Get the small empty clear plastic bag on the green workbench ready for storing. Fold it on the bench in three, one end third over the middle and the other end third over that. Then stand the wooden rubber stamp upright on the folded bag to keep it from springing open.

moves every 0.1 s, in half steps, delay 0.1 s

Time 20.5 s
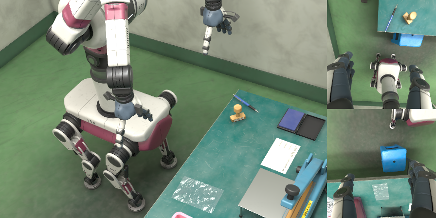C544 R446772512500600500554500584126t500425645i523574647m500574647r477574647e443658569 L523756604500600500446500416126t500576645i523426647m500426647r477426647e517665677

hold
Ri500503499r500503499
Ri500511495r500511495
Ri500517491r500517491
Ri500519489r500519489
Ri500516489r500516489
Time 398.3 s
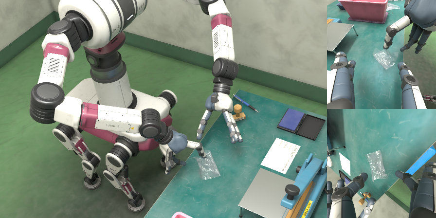C544 R493801499551586505414550508065t500458645i523600632m500540647r477602629e390722498 L513791516475562426408508538116t500560652i523408638m500426648r477406637e523729634

Lt500512495
L500502498t500502498i500496496m500504500
L499504494t500490499m500513500r500499499
L493506489t500489500m500512500
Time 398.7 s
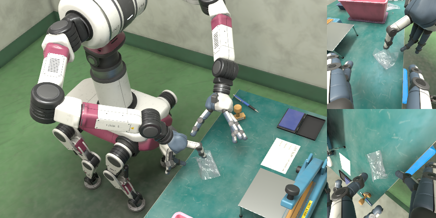C544 R493801499551586505414550508065t500458645i523600632m500540647r477602629e390722498 L513792515475562426408508538126t500574645i523402633m500426647r477398629e523729634

L488510481t500491499m500509499
L484514475t500493499m500509499
L482516470t500493500m500510500
L482516470t500493500m500511500
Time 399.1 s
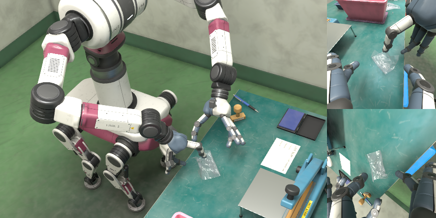C544 R493801499551586505414550508065t500458645i523600632m500540647r477602629e390722498 L511794511475562426408508538103t500562645i523402633m500441647r477398629e520731630

L486514475t500493500m500512500
L491508483t500493500m500512500
L495504492t500493500m500512500
Lt500492500m500512500
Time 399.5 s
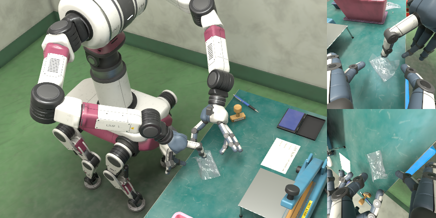C544 R493801499551586505414550508065t500458645i523600632m500540647r477602629e390722498 L508797507475562426408508538082t500555645i523402633m500455647r477398629e514735625

Lt500491500m500505500
Lt500491500m500505500
Lt500491500m500504500
Lt500491500
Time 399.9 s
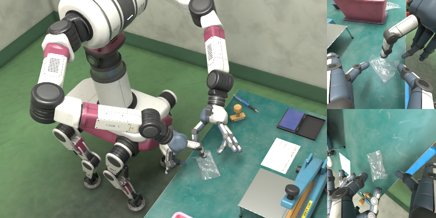C544 R493801499551586505414550508065t500458645i523600632m500540647r477602629e390722498 L508797506475562426408508538064t500546645i523402633m500464647r477398629e514735625

Lt500490500
Lt500494499i500497497m500513498r500502502
Lt500498500i500496496m500501500r500499500
L500502500t500497499i500498498
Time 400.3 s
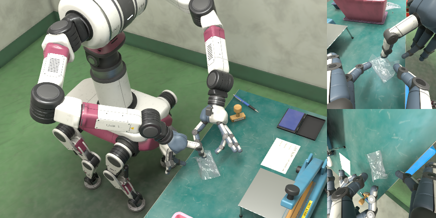C544 R493801499551586505414550508065t500458645i523600632m500540647r477602629e390722498 L508797506475562426408508538047t500537645i523402633m500472646r477398630e514735625

L500504500498500500500t500498500i500495495
L500508500
L500512500498500500500
L498516500498500502500
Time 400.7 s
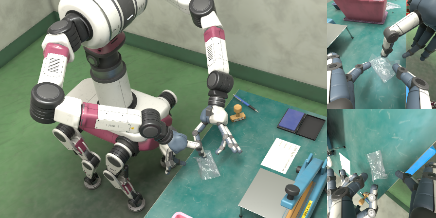C544 R493801499551586505414550508065t500458645i523600632m500540647r477602629e390722498 L508798506475561425408509538050t500535645i523402633m500468647r477398630e514736625

L498518500498500502500
L500520500498500502500
L500518500496500500500
L498518502
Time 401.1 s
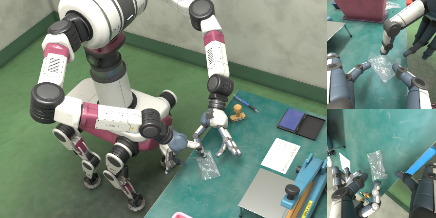C544 R493801499551586505414550508065t500458645i523600632m500540647r477602629e390722498 L508802506474560424408509538050t500535645i523402633m500468647r477398630e513740625

L502518504
L502518504
L502518504
L504516504
